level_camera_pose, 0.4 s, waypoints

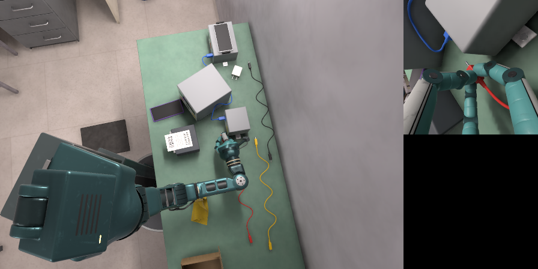R 95 1200 226, -19 71 68, 19 71 -68, 1, tips 0 1 143, 11 6 150, -10 6 150. Base. Camera 1253, 0 98 19, 100 0 0
R524800306481571568519571432001t500500500i500500500m500500500 B500500500

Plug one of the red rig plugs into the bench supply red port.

R522799306484571569516571431028t500505497i461482462m539482461
